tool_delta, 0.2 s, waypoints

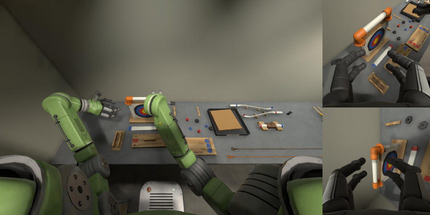R -24 495 440, -2 70 71, 1 71 -70, 47, tips 19 -32 147, 18 31 146, -18 32 147, -18 -32 147. L -283 519 404, 54 71 45, 64 0 -77, 50, tips 18 33 146, 18 -33 147, -18 -33 147, -18 33 146. Base. Head 0 52. Camera 845, 0 78 62, 100 0 0

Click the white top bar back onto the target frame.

R519502486499501500501i500500500m500500500r500500500 L499499500499500500501t500500500i500500500m500499500r500500500 B500500500 E501499
